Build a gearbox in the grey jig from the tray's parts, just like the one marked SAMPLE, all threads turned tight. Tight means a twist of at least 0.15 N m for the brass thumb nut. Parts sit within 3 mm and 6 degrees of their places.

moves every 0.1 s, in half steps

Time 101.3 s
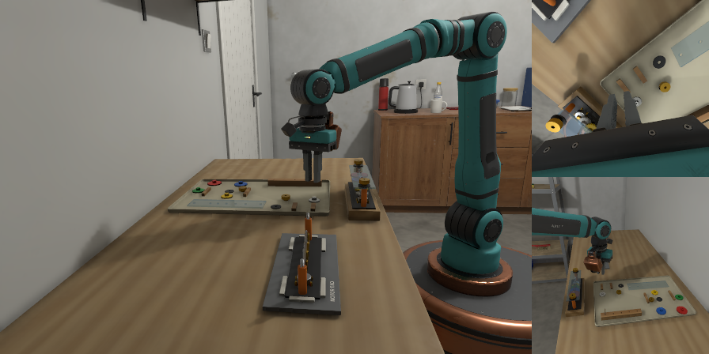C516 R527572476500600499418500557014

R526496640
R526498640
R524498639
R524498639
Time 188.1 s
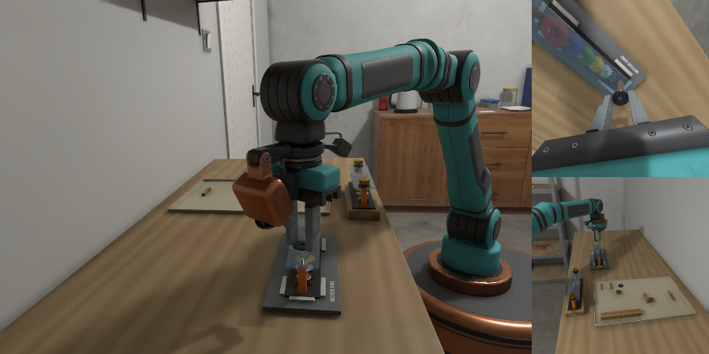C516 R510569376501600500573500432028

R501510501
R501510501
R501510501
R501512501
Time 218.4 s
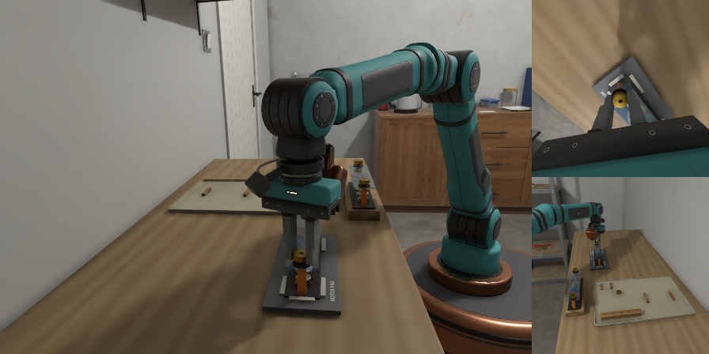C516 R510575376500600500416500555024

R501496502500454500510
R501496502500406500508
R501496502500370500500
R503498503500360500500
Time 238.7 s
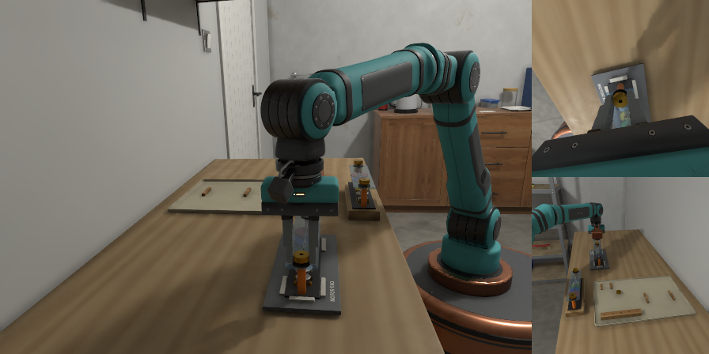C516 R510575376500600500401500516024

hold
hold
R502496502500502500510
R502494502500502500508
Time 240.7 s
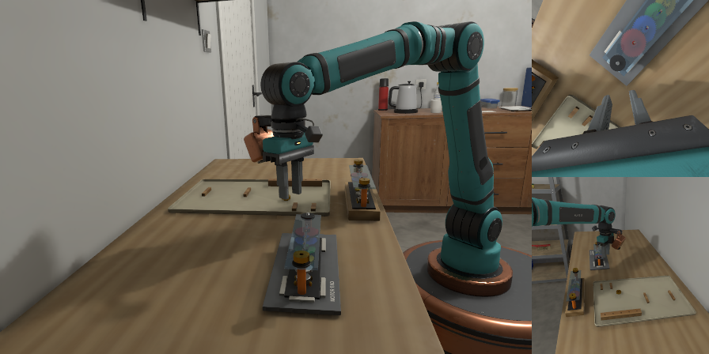C516 R510569438501600499433500426032

R502496640501434501500
R502496641501434502500
R501496641500436500500
R501498642500436500500
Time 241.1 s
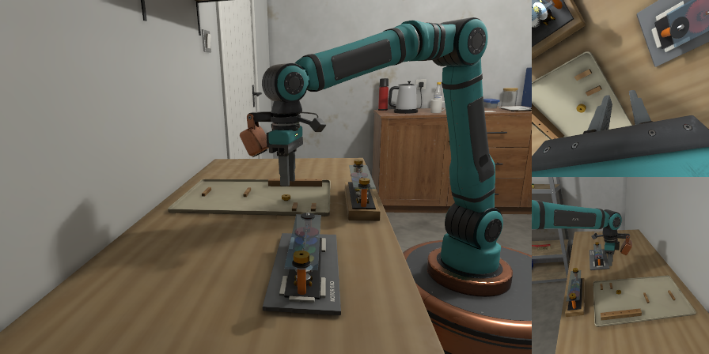C516 R510569462500600499466499406032

R502496640500436500500
R502498640503436501500
R502502636502438502500
R502512625502442502500
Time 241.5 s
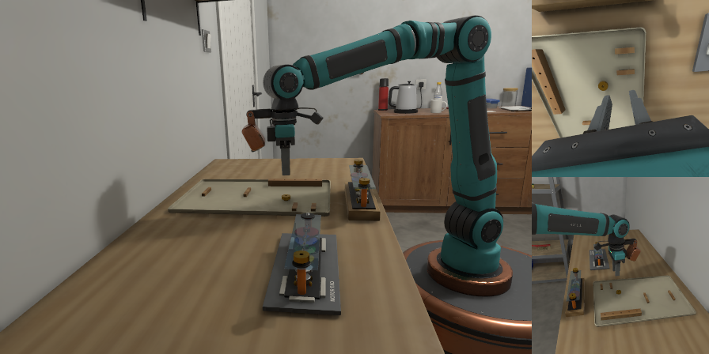C516 R510569485500600500503500400032

R501526590500458500500
R500536550
R502532518502492500500
R501518504502498500500
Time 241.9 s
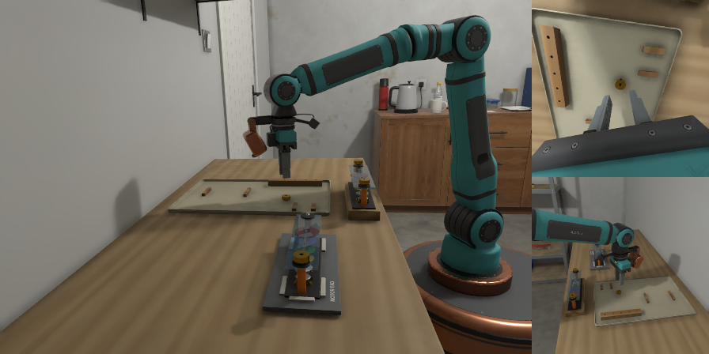C516 R510575494500600500517500401032

hold
R502496500
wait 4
R502498498
hold
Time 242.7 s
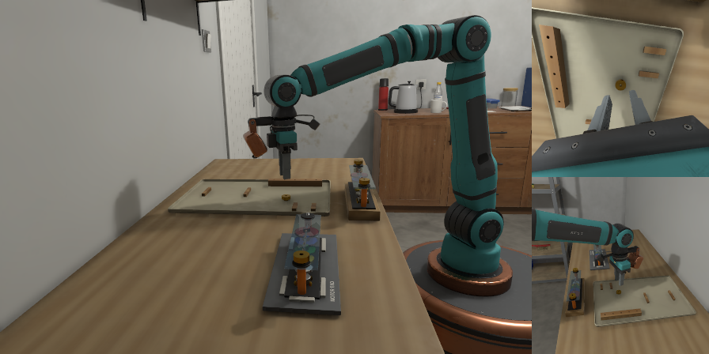C516 R510575494500600500517500401032

hold
hold
R502518500
R502540500
R502566500
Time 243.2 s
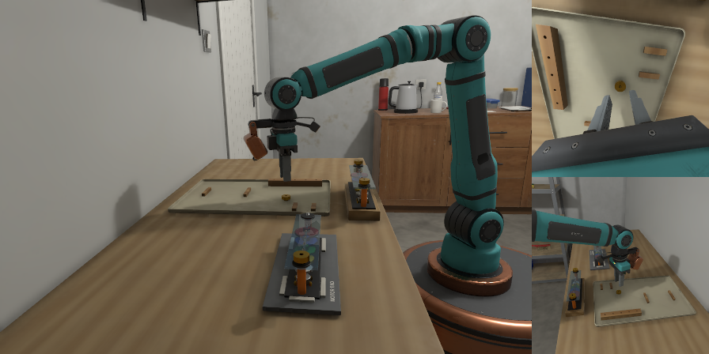C516 R510577494500600500517500401032

R502578500
R504570501
R504554501
R502528500
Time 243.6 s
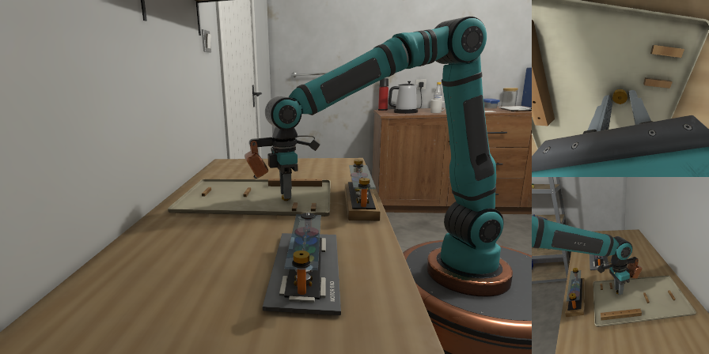C516 R510590494500600500517500401032

hold
hold
hold
R502496500500500500468
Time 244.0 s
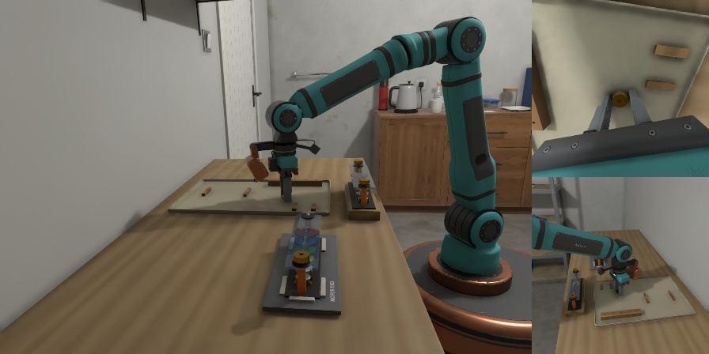C516 R510591494500600500517500401032

hold
R502494500
R502492500
R502476500
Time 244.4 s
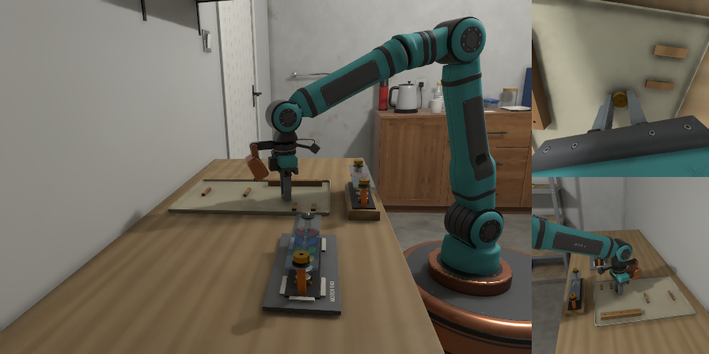C516 R510591494500600500517500401024

R502456500
R502420500
R502394498500496500500
R502388486500478500500
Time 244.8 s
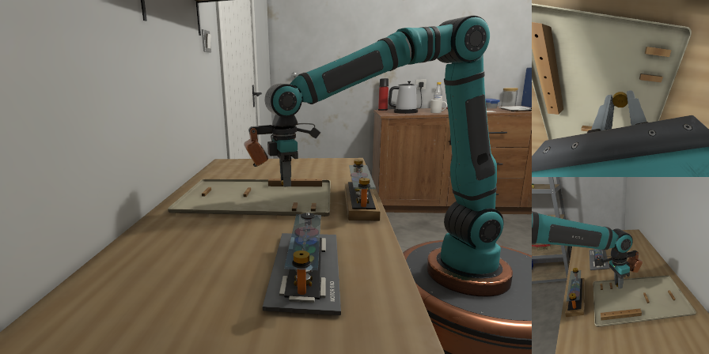C516 R510578494500600500518500402024

R506406468500454500500
R506442450500430500500
R507472440500416500500
R509492437498410499500
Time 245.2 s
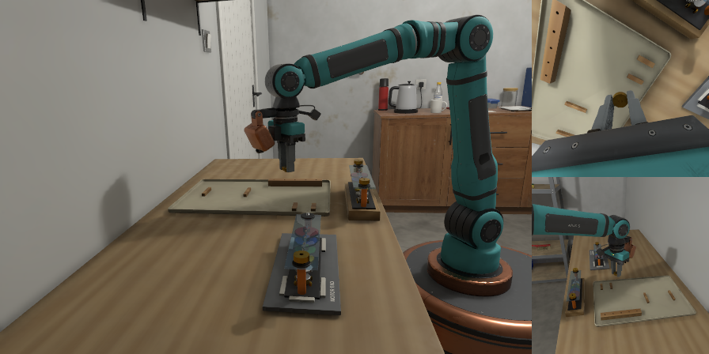C516 R511568487500600501550500413024

R510498434498408499500
R510498435498406499500
R509496432499406501500
R509496434498406501500
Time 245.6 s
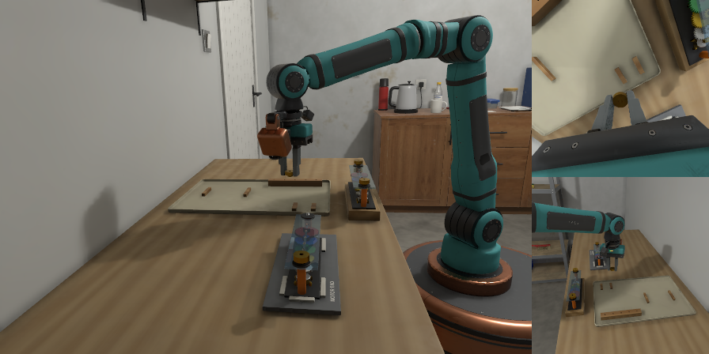C516 R512568474500600500591500459024

R510496434498406501500
R510498435499406498500
R511498434500406498500
R509498433500406500500
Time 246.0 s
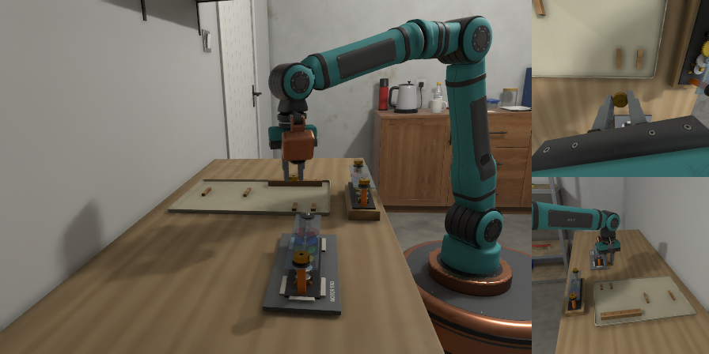C516 R514568462500600500599500514024

R509498434498406500500
R510496435498406500500
R509498435500406500500
R510498435500406500500
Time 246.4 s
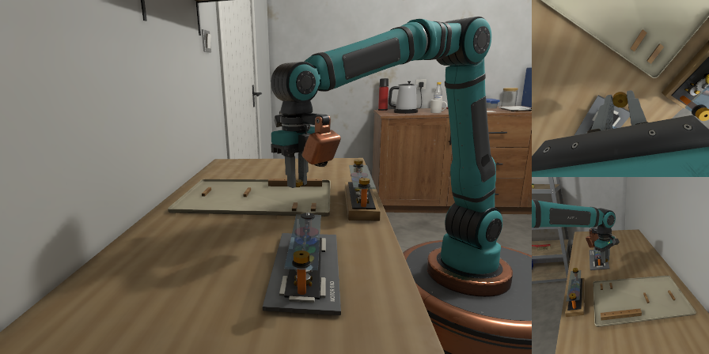C516 R515568452500600500581500559024

R509498434500406500500
R511496435499408499500
R508496435499408498500
R509496435500406500500
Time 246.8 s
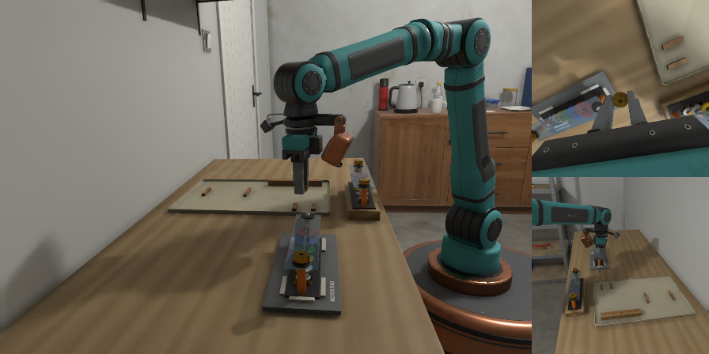C516 R516568439500600500531500595024

R509498436500406500500
R511498436500408500500
R510496439498412500500
R508496450498428500500
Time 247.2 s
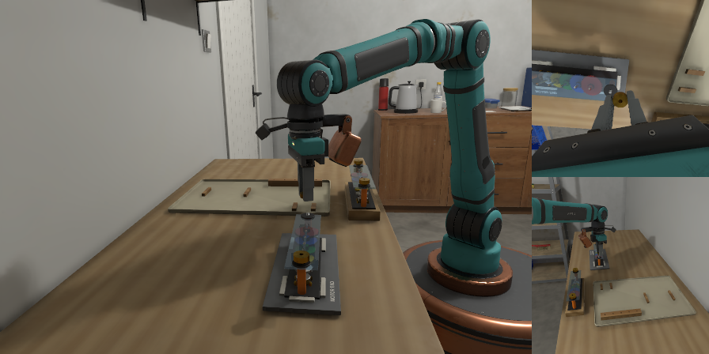C516 R518568428500600500477500597024

R506498465498446500500
R504498480500470500500
hold
hold
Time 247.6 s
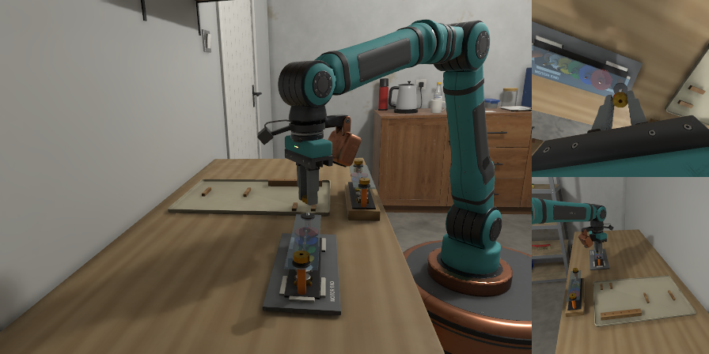C516 R518568424500600500460500592024

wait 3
R501496503
R500496504
hold
hold
R503496503
hold
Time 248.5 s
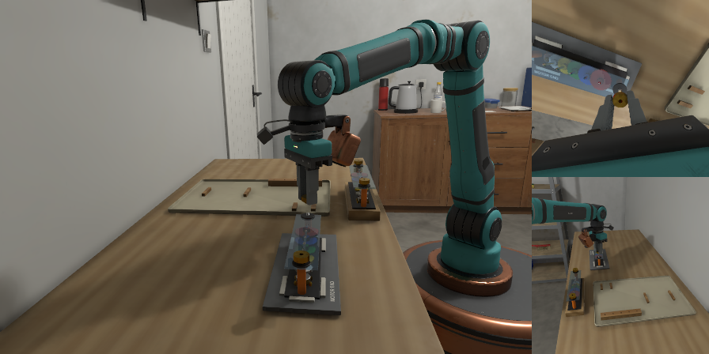C516 R518568425500600500460500592024

hold
R502500501
R502504501
R502508501
R502510501
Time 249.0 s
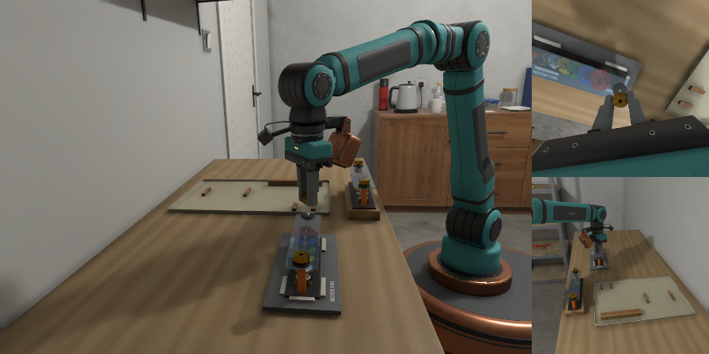C516 R518569425500600500460500592024

R500510500
R500512500
R500512500
R502512501
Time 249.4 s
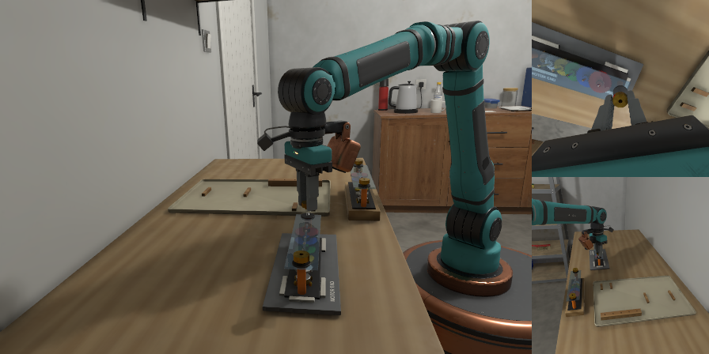C516 R518572424500600500460500592024

R502510501
R501510503
R501508503
hold
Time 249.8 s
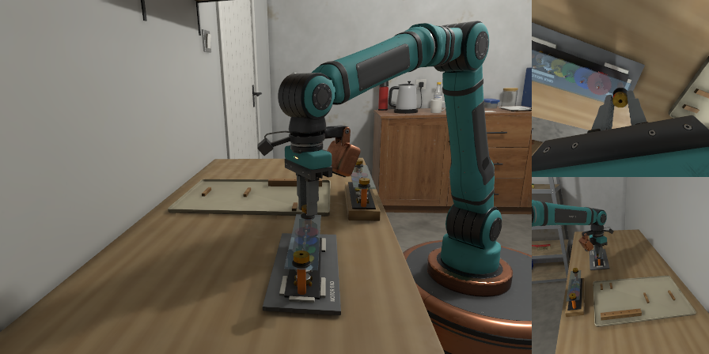C516 R518574424500600500460500592024

hold
hold
R501500503500546500500
R501500503500592500500
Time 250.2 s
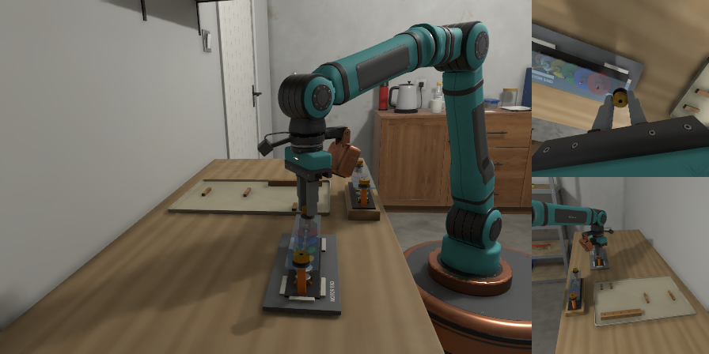C516 R518574424500600500464500593024

R501500503500630500500
R502500502500640500500
R502500502500642500500
R502500502500642500500
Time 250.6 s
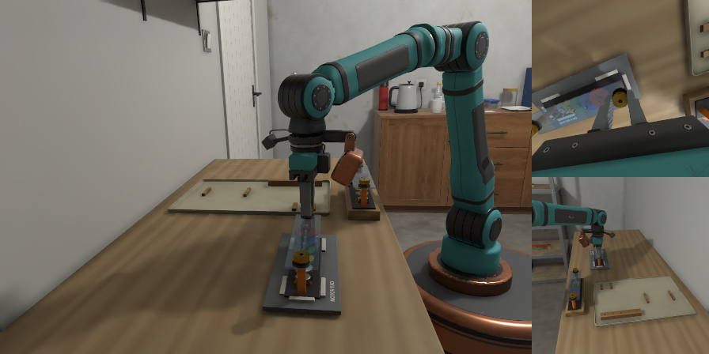C516 R518574424500600500540500591024

R503500501500642500500
R501500502500642500500
R501500501500642500500
R502500501500642500500
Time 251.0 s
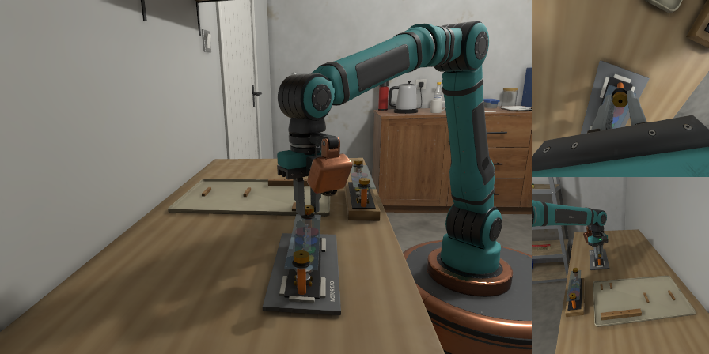C516 R518574424501600500595500531024

R502500501500642500500
R502500502500642500500
R502500502500642500500
R501500502500642500500
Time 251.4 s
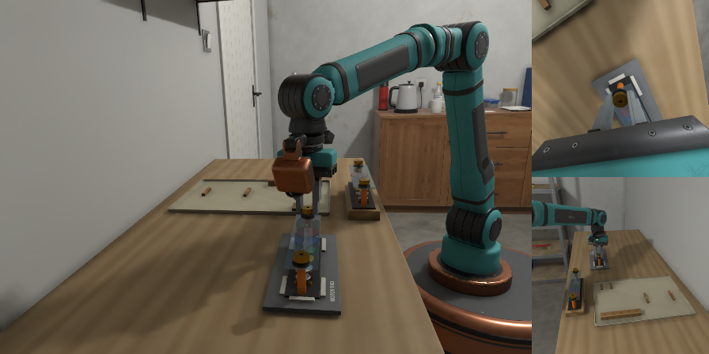C516 R518574424500600500587499450024

R501500502500642500500
R501500501500642500500
R502500501502642501500
R502500501500642500500
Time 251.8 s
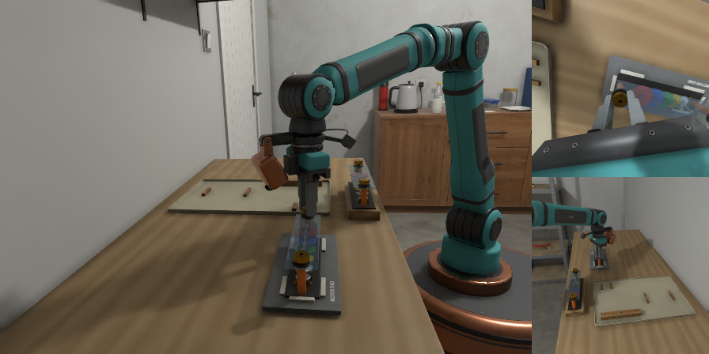C516 R518574424500600500521500402024

R502500502500642500500
R502500502500642500500
R500500502500642500500
R501500502500642500500
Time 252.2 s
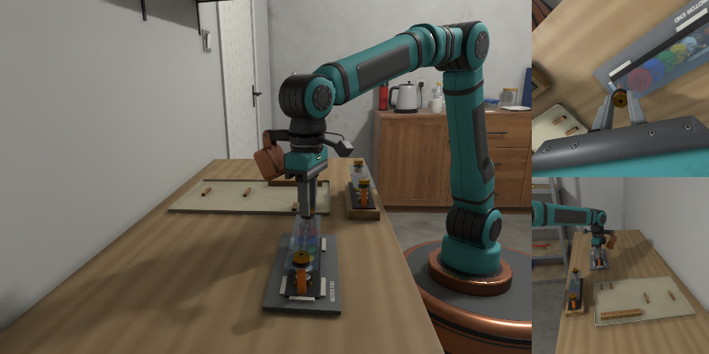C516 R518574424500600500442500419024

R501500502500642500500
R501500501500642500500
R501500503500642500500
R501500503500642500500
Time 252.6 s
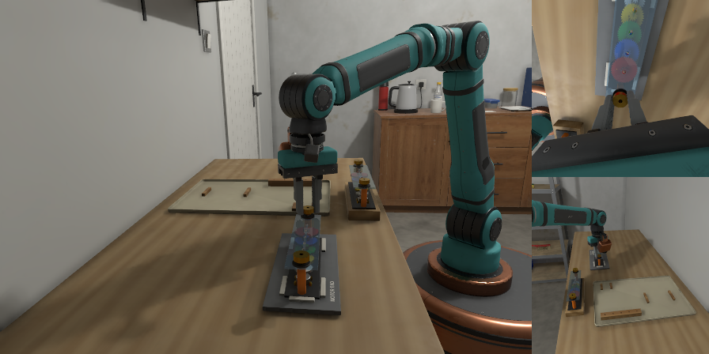C516 R518574424500600500401500489024

R502500502500642500500
R502500502500634500500
R501498502500596500500
hold
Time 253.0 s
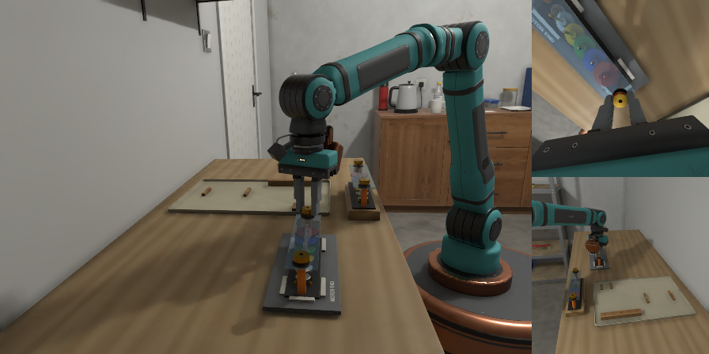C516 R518574424500600500421499561024

hold
R501498502500504500500
hold
hold
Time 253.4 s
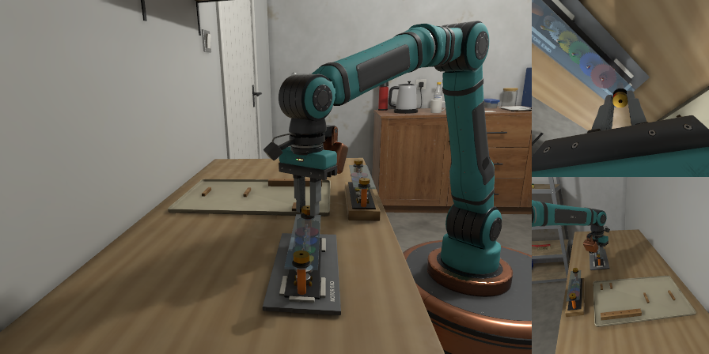C516 R518574424500600500425500567024

R501500501500454500510
R501500501500408500508
R503498503500370500500
R502496503500360500500
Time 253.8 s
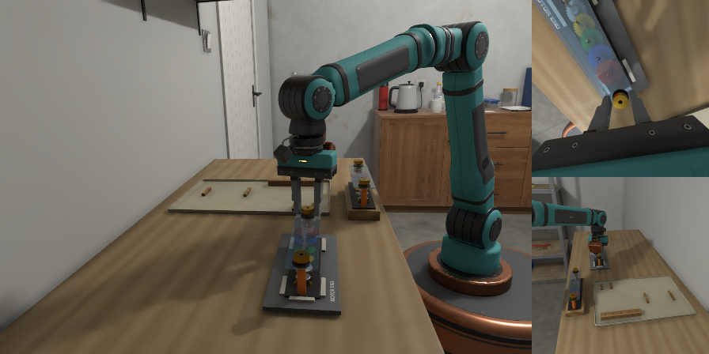C516 R518575424500600500408500540032

R503496503500358500500
R502496502500360500500
R502496500500360500500
R502496501500360500500
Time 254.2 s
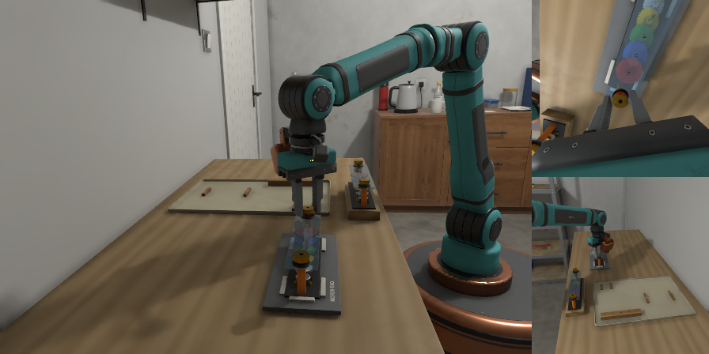C516 R518575424500600500413500450032

R502498501500358500500
R500498503499358501500
R501496502498358501500
R502496504498360501500
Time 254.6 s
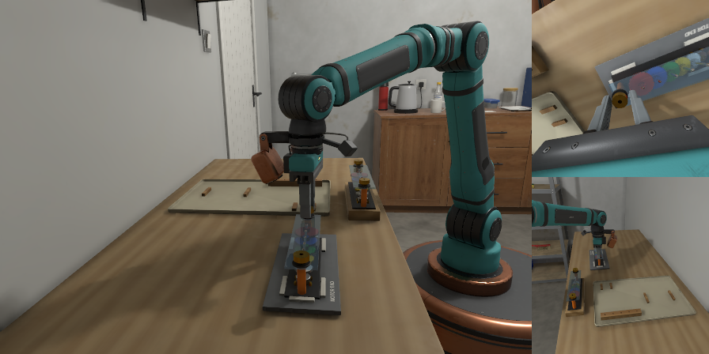C516 R518575424500600500480500402032

R502496502500360500500
R502498502500360500500
R502496502500358500500
R501496503500358500500
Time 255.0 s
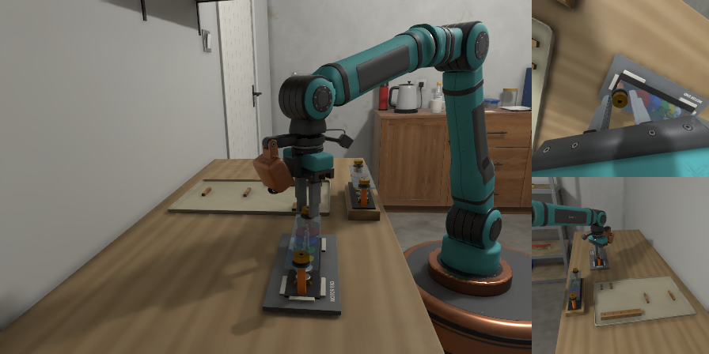C516 R518575424500600500559500419032

R500496503500360500500
R501498501499360499500
R501498502499360498500
R503498501499358498500
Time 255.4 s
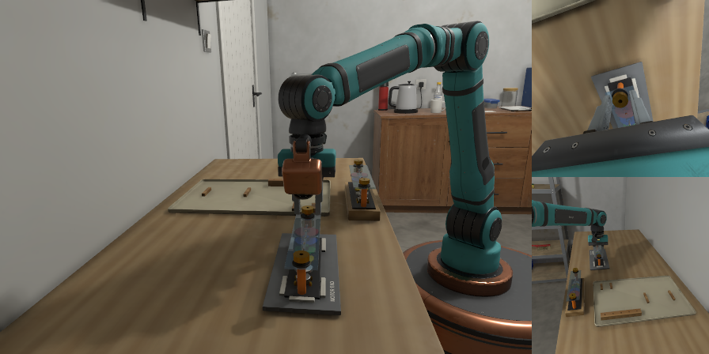C516 R518575424500600500599500490032

R502496502500358500500
R502496502500360500500
R501496503500360500500
R501496503500360500500
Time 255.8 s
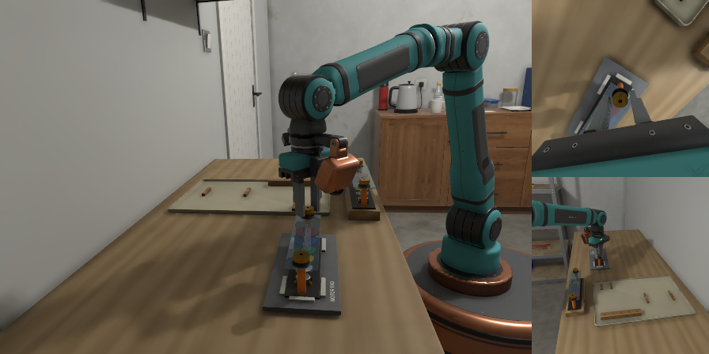C516 R518575424500600500581500559032

R501498501500358500500
R501498502500358500500
R501498502500360500500
R502496502500368500500
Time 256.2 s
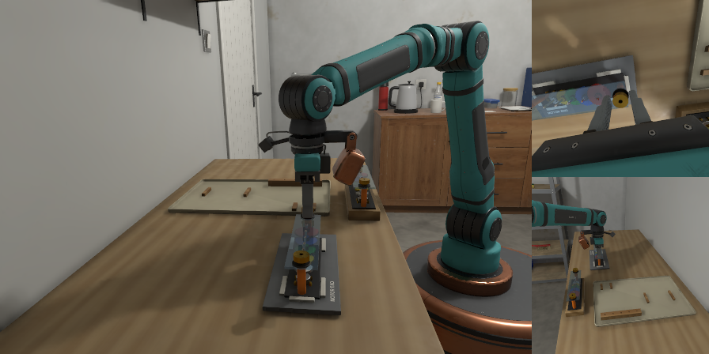C516 R518575424500600500510500599032

R502496502500406500500
R502496502500450500500
hold
hold
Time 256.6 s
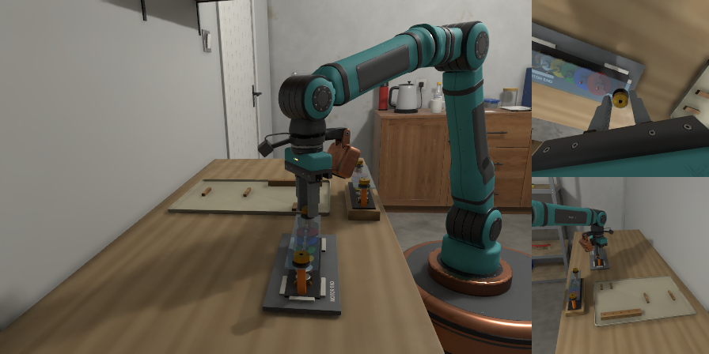C516 R518575424500600500459500591032

hold
R502496501500500500468
hold
hold
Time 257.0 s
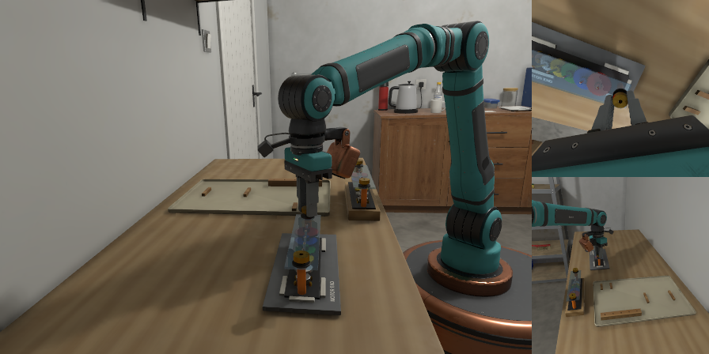C516 R518575424500600500459500591024

hold
R503498503500508500500
R503498503500546500500
R503498503500592500500
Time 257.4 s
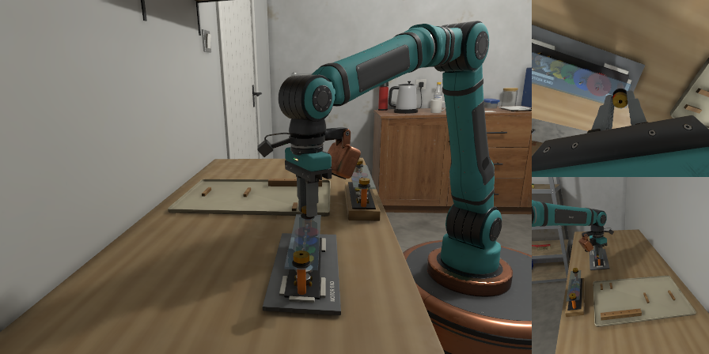C516 R518575424500600500465500594024

R501498503500626500500
R502498502500638500500
R502498502500640500500
R502498502500640500500
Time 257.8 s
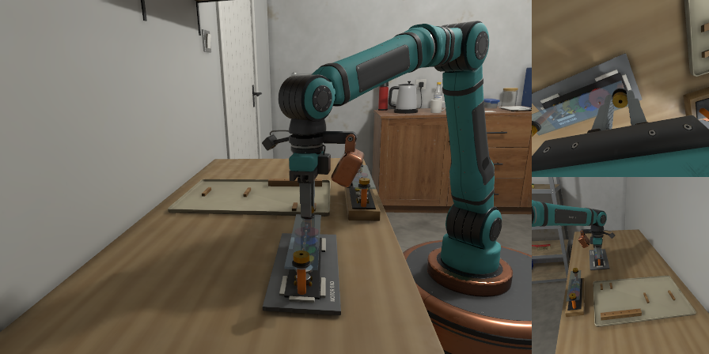C516 R518575424500600500540500591024

R503498501500642500500
R501498502500642500500
R501498501500642500500
R502498501500640500500
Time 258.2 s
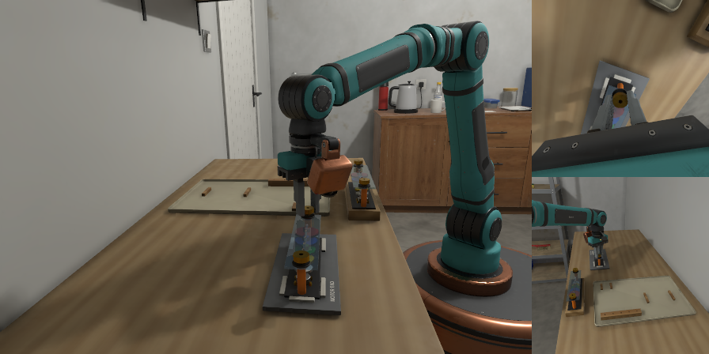C516 R518575424500600500591500541024

R502498501500640500500
R502498502500640500500
R502498502500642500500
R501498502500642500500
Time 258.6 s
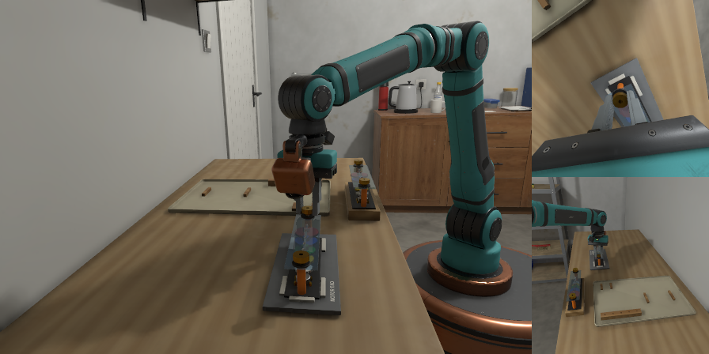C516 R518575424500600500592500460024

R501498502500642500500
R501498501500640500500
R502498501500640500500
R501498503500640500500
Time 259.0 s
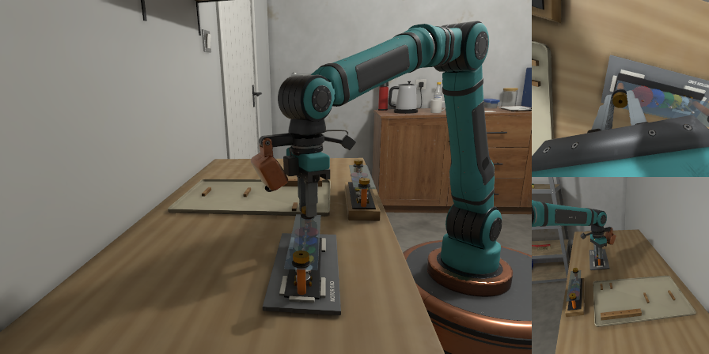C516 R518575424500600500521500402024

R502498502500642500500
R502498502500642500500
R502498502500642500500
R501498502500640500500
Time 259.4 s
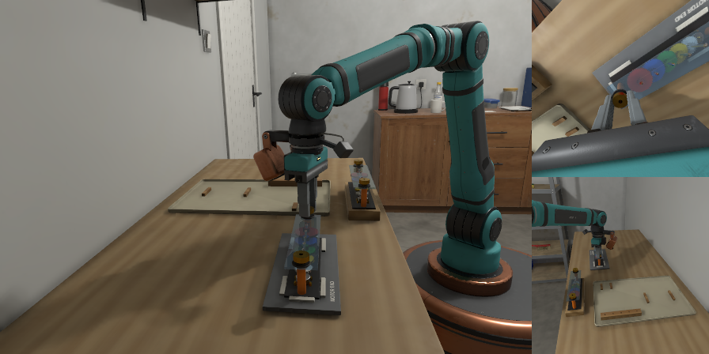C516 R518575424500600500441500419024

R501498502500640500500
R501498501500640500500
R501498503500642500500
R501498503500642500500
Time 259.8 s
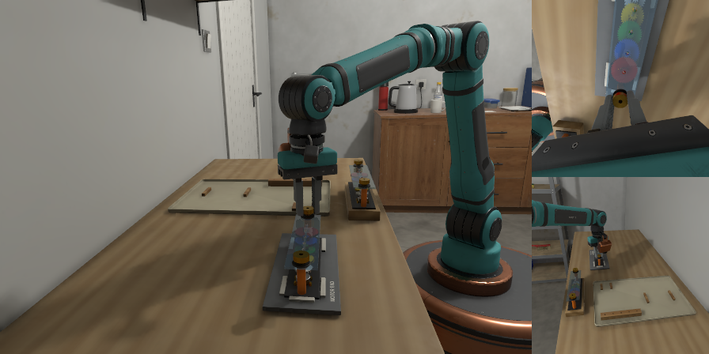C516 R518575424500600500401500489024

R502498502500642500500
R502498502500632500500
R503498503500594500500
R502498503500550500500
